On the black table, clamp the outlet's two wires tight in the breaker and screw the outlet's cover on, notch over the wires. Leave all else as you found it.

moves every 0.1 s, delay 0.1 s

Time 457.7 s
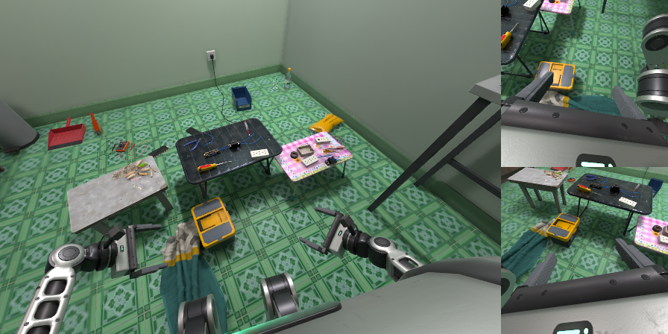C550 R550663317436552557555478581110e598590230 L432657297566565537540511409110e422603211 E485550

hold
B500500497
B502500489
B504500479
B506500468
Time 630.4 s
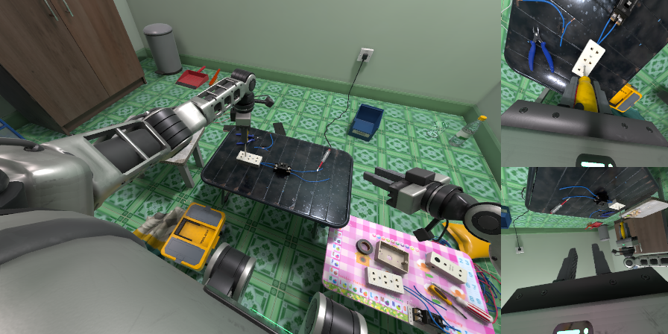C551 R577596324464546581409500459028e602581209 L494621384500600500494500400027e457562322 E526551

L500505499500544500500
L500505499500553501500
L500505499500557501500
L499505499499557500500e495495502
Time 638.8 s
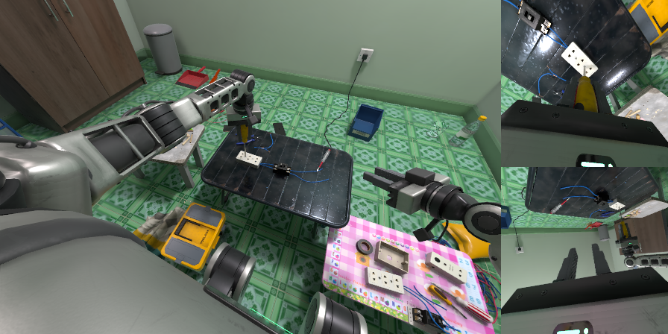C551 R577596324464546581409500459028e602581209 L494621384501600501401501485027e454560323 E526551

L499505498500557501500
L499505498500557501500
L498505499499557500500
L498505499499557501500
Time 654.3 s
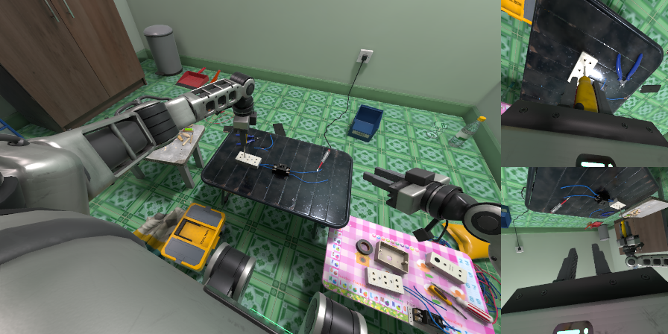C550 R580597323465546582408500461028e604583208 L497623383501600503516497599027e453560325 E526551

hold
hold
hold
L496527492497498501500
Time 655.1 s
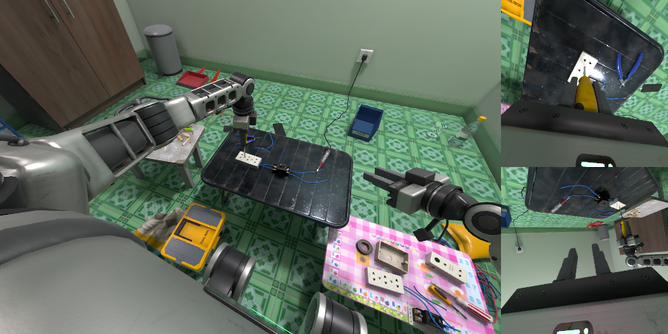C550 R577595325464546581409500459028e602581209 L493621383501600503514497599027e451558324 E526551

L499503501498493501500
L499501501499491500500
L500500501500490500500
L501499501500493500500
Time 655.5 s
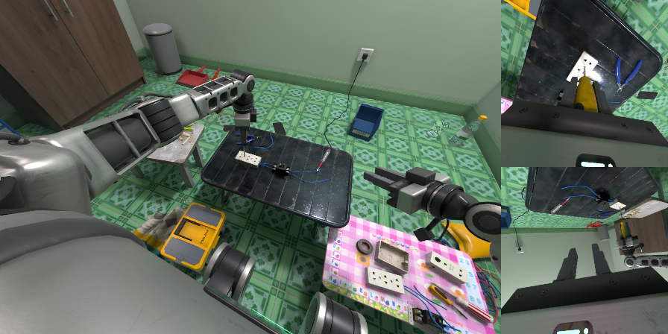C551 R577595324464546581409500459028e603581209 L493621384500600500502500600027e453557324 E526551

L501498500500497500500
L500495500
L500494500500499500500
L500494500
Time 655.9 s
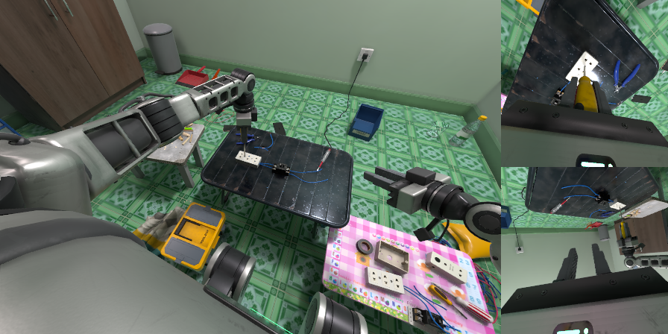C551 R577595324464546581409500459028e603581209 L493620384500600500495500600027e453557324 E526551

L500495500
hold
hold
hold
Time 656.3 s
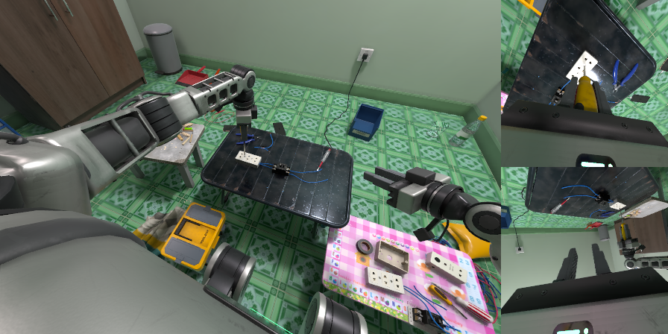C551 R577596324464546581409500459028e603581209 L493618384500600500494500600027e452556324 E526551

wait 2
L500495500500489500500
L500491500500476500500e497496502
L501493500500462500500e499497501
L502498499500452500500e501502499
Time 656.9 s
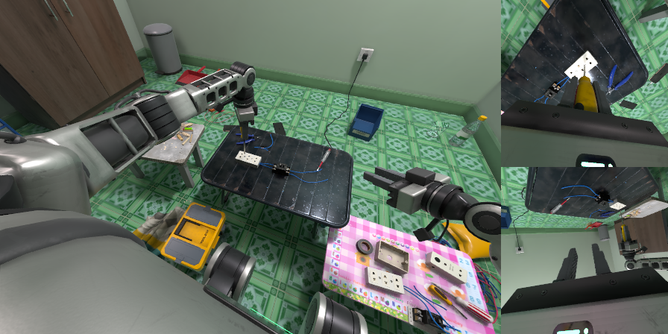C551 R577596324464546581409500459028e603581209 L493616384500600500469500595027e452556325 E526551

L504501498500448500500
L506500498500446500500
L507500497500446500500
L507501497500447500500
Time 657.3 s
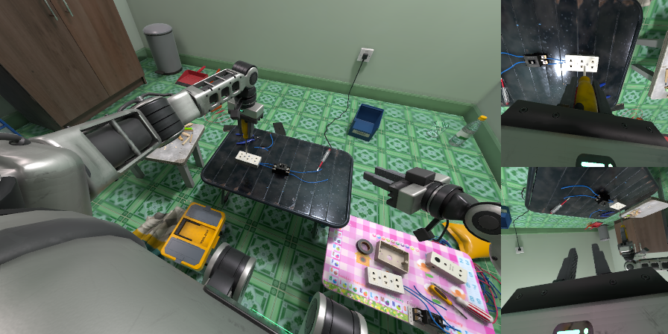C551 R577596324464546581409500459028e602581209 L495615383500600500410500544027e453557324 E526551

L508500497500447500500
L508499497500446500500
L507500497500446500500e506502499
L506501497500446500500e505502499
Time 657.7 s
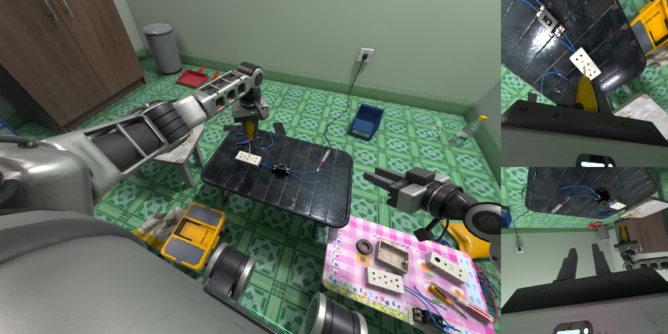C551 R577596324464546581409500459028e603581209 L499615382500600500407500464027e456559323 E526551

L505501498500446500500e505503498
L503502498500448500500
L501501500500458500500
L501501500500470500500
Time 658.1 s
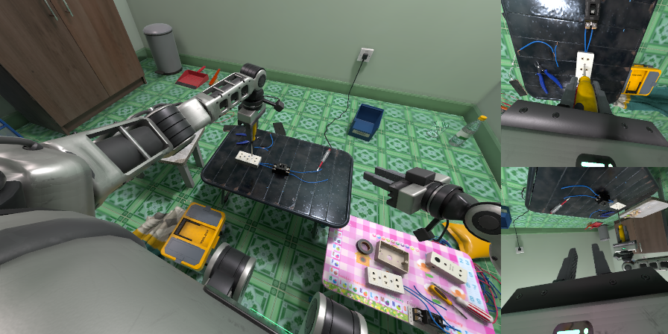C551 R577596324464547581409500459028e603581209 L501616381500600500460500408027e459561322 E526551

L500501500500484500500
L499500500500495500500
hold
L500500500
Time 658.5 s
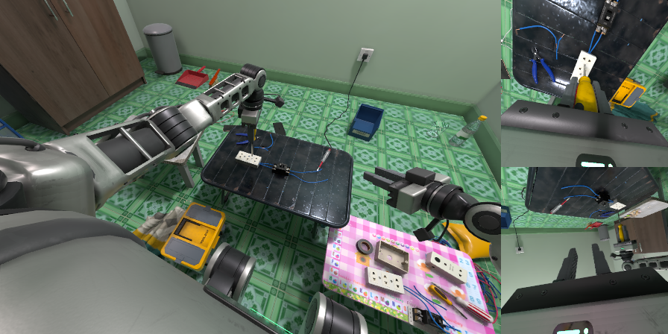C551 R577596324464546581409500459028e603581209 L501616381500600500480500402027e459561322 E526551

hold
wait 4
L500503500500498500500
L500506499
L500506499500499500500
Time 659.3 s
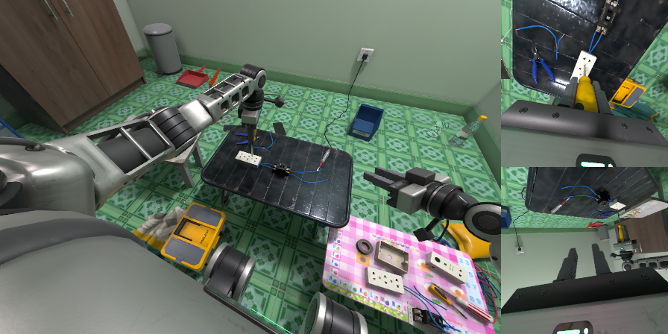C551 R577596324464546581409500459028e603581209 L501617381500600500481500402027e460561322 E526551

L500504500
hold
L500502500
L500502500
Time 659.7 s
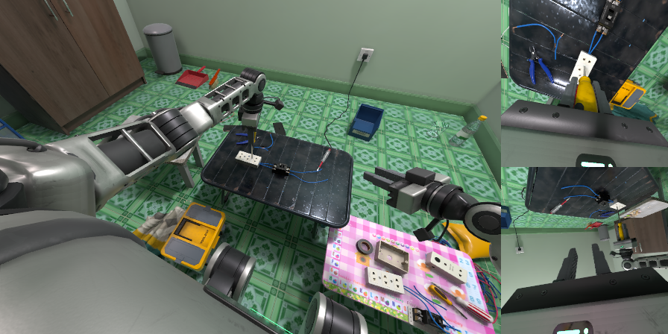C551 R577596324464546581409500459028e602581209 L501619381500600500482500402027e460562321 E526551

hold
L500501500
hold
L500502500
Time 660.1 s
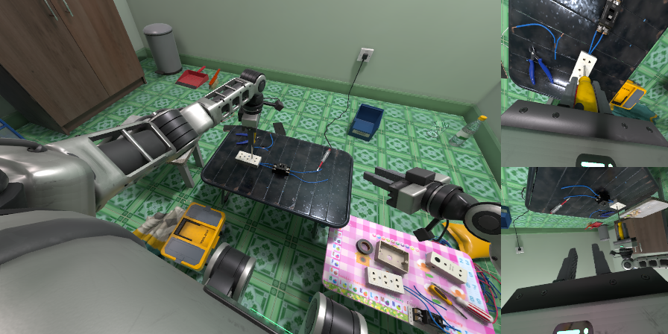C551 R577596324464546581409500459028e602581209 L501620381500600500482500402027e460562321 E526551

L500502500
hold
hold
hold
L499503499500514500500
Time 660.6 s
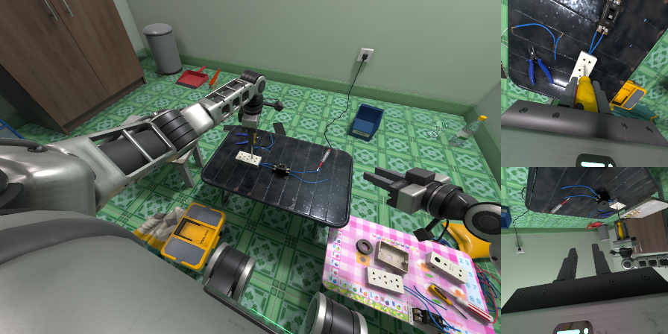C551 R577596324464546581409500459028e602581209 L501620381500600500482500402027e460562321 E526551

L499504498500530500500
L499504498500542500500
L499504499499551500500
L500504499499556500500
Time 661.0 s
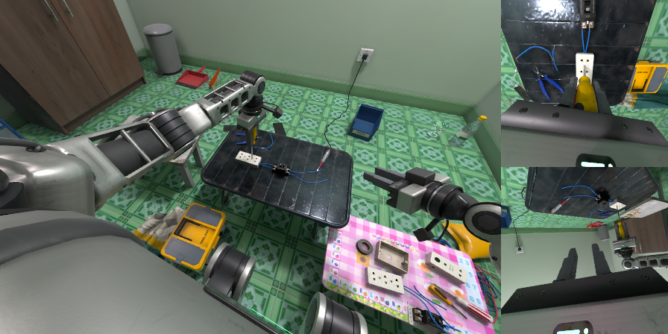C551 R577596324464546581409500459028e602581209 L500620381500600501437501422027e459562321 E526551

L500504499499557500500
L500504499499557500500
L499504499499556500500e497494503
L499504498500556500500
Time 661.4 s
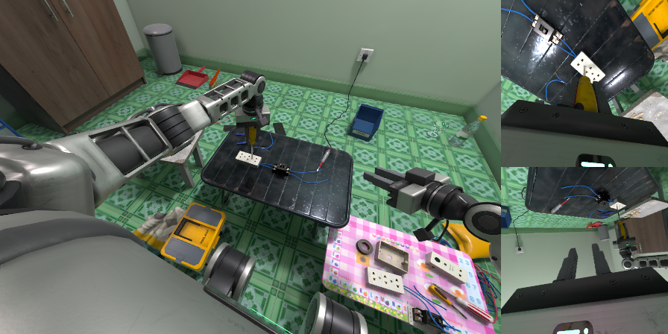C551 R577596324464546581409500459028e602581209 L501620381500600500400500497027e458561322 E526551

L499504498500557500500
L499504499499557501500
L499504499499556501500
L499504499499556500500
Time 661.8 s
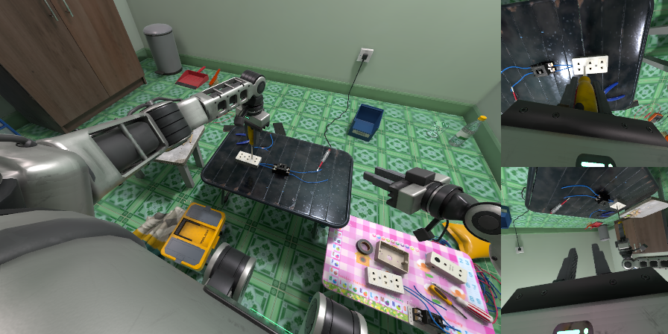C551 R577596324464546581409500459028e602581209 L501620381500600500432500573027e457559323 E526551

L499504499499557500500
L499504498500557500500
L499504498500557500500
L498504499499556500500
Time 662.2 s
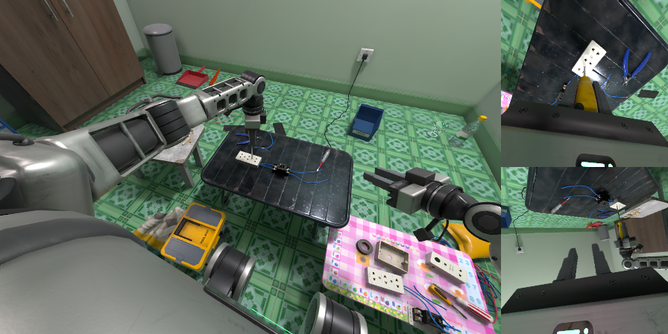C551 R577596324464546581409500459028e602581209 L501620380501600500511500599027e456558324 E526551

L498504499499556501500e499495501
L499504499500557501500e499495502
L499504499500557500500e499497502
L499504500500556500500
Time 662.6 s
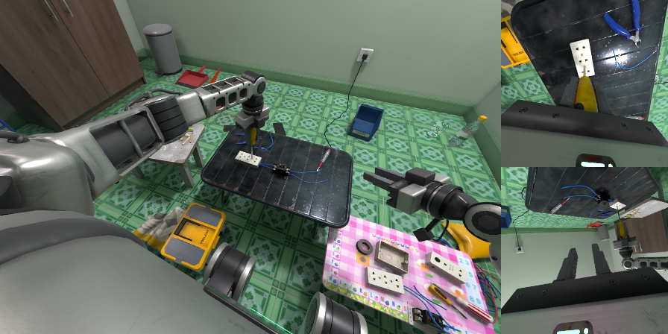C551 R577596324464546581409500459028e602581209 L501620380500600500582500557027e456556325 E526551

L499504500500554500500
L499504500500544500500
L499504499500530500500
L499504499500516500500
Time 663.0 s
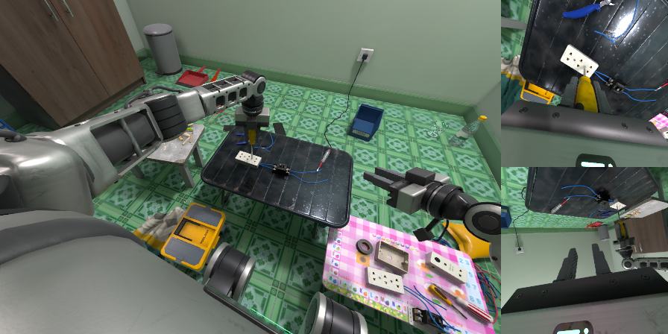C551 R577596324464546581409500459028e602581209 L501620380500600500599500490027e456555325 E526551

hold
hold
L499502501500496500500
L499499501500492500500
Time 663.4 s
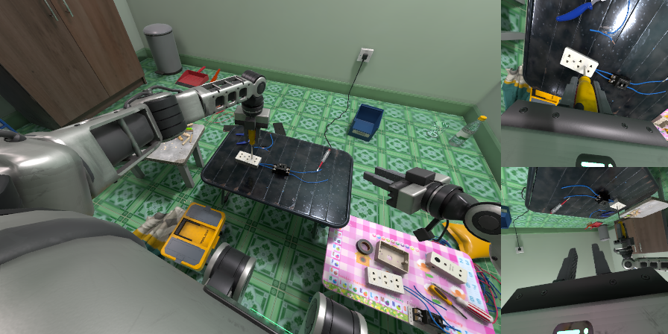C551 R577596324464546581409500459028e602581209 L501620380500600500598500482027e456554325 E526551

L500496501500493500500
L500492501500495500500
L500489501500488500500
L500489500500476500500
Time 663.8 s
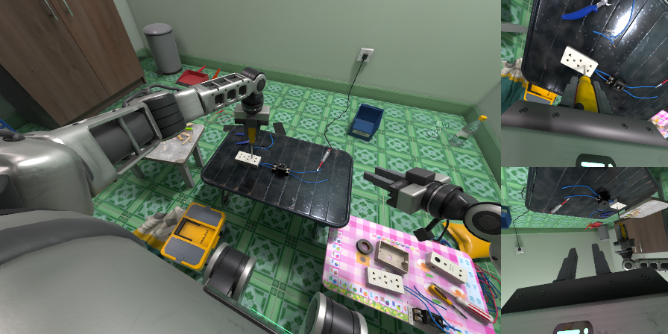C551 R577596324464546581409500459028e603581209 L500618380500600500600500493027e455554325 E526551

L501493500500461500500
L500498500500450501500
L500501499500445501500e501501500
L500500500500444500500
